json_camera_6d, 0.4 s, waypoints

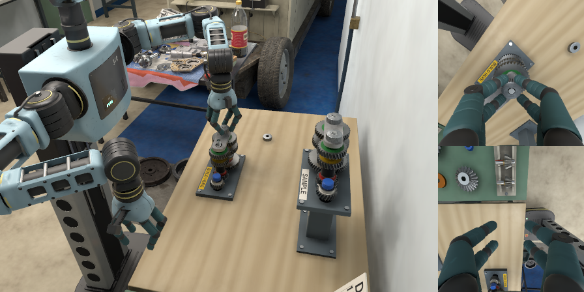R -176 203 849, 5 80 60, -97 -11 22, 43, tips 19 -30 131, 19 29 131, -19 30 131, -19 -30 131. L 14 -61 1180, 5 80 60, 88 -32 35, 8, tips 19 13 131, 19 -11 132, -19 -16 131, -19 18 131. Base. Camera 828, -5 -80 -60
{"right": {"position": [-0.176, 0.203, 0.849], "rotation": [-0.240, 0.594, -0.768, -0.970, -0.108, 0.219], "gripper": 0.043, "thumb": [0.019, -0.030, 0.131], "index": [0.019, 0.029, 0.131], "middle": [-0.019, 0.030, 0.131], "ring": [-0.019, -0.030, 0.131]}, "left": {"position": [0.014, -0.061, 1.180], "rotation": [-0.468, -0.513, 0.719, 0.882, -0.318, 0.347], "gripper": 0.008, "thumb": [0.019, 0.013, 0.131], "index": [0.019, -0.011, 0.132], "middle": [-0.019, -0.016, 0.131], "ring": [-0.019, 0.018, 0.131]}, "base": [0.000, 0.000, 0.000]}

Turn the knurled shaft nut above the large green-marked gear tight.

{"right": {"position": [-0.175, 0.202, 0.850], "rotation": [-0.240, 0.594, -0.768, -0.970, -0.108, 0.220], "gripper": 0.043, "thumb": [0.019, -0.030, 0.131], "index": [0.019, 0.030, 0.131], "middle": [-0.019, 0.030, 0.131], "ring": [-0.019, -0.031, 0.131]}, "left": {"position": [0.015, -0.061, 1.181], "rotation": [0.523, -0.532, 0.666, 0.851, 0.280, -0.444], "gripper": 0.000, "thumb": [0.019, 0.000, 0.126], "index": [0.019, 0.005, 0.124], "middle": [-0.019, 0.002, 0.124], "ring": [-0.019, -0.001, 0.124]}, "base": [0.000, 0.000, 0.000]}
